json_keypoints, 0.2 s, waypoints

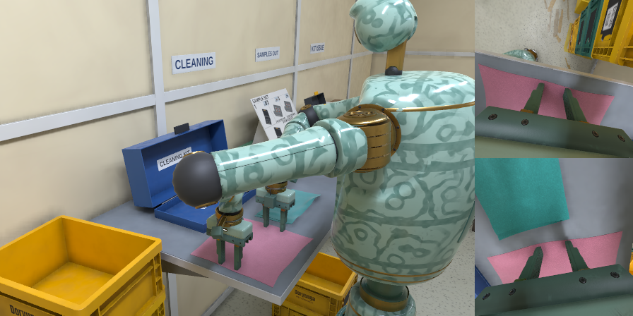R 335 6 14, -1 0 -100, -100 0 1, 45. L 348 242 14, 0 0 -100, 100 0 0, 38. Base. Camera -111 943 587, 50 -80 -32, -85 -53 0
{"right": {"points": [335.5, 5.9, 133.8, 367.3, 6.3, 13.6, 302.5, 6.3, 13.9]}, "left": {"points": [347.3, 241.8, 133.7, 376.9, 241.8, 13.8, 318.7, 241.5, 13.6]}, "base": [0.0, 0.0, 0.000]}

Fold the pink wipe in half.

{"right": {"points": [336.9, 7.1, 132.4, 362.6, 7.4, 12.0, 307.9, 7.4, 12.8]}, "left": {"points": [347.7, 240.9, 132.2, 373.3, 241.0, 12.6, 325.1, 240.8, 12.0]}, "base": [0.1, -0.1, 0.000]}
